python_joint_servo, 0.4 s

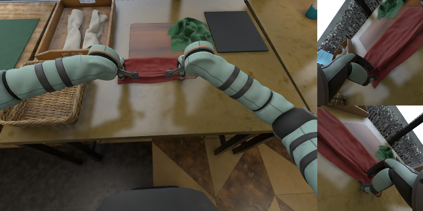R joints 58 36 -40 101 56 -102 86, 597 -116 13, 1 0 -100, 100 1 1, 30, tips 13 18 105, 18 60 105, 3 61 105. L joints 75 47 -66 101 62 -89 101, 596 108 12, 2 0 -100, -100 -1 -2, 14, tips 13 -32 102, 17 -57 105, 3 -60 105. Torso joints 143. Base. Head -3 46. Camera 206 -4 483, 48 -4 -88, -5 -100 1
right.servo_j([1.008, 0.624, -0.701, 1.758, 0.981, -1.778, 1.503])
right.gripper.move(0.030)
right.move_thumb(0.013, 0.018, 0.105)
right.move_index(0.018, 0.060, 0.105)
right.move_middle(0.003, 0.061, 0.105)
left.servo_j([1.309, 0.820, -1.156, 1.769, 1.077, -1.550, 1.767])
left.gripper.move(0.014)
left.move_thumb(0.013, -0.032, 0.102)
left.move_index(0.017, -0.057, 0.105)
left.move_middle(0.003, -0.060, 0.105)
torso.move(0.143)
base.move(0.000, 0.000, 0.000)
head.move(-0.052, 0.801)

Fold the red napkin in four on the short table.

right.servo_j([1.020, 0.628, -0.688, 1.768, 1.018, -1.814, 1.513])
right.gripper.move(0.029)
right.move_thumb(0.013, 0.018, 0.104)
right.move_index(0.018, 0.059, 0.105)
right.move_middle(0.003, 0.060, 0.106)
left.servo_j([1.325, 0.831, -1.146, 1.786, 1.109, -1.568, 1.762])
left.gripper.move(0.024)
left.move_thumb(0.013, -0.019, 0.104)
left.move_index(0.017, -0.059, 0.105)
left.move_middle(0.003, -0.059, 0.105)
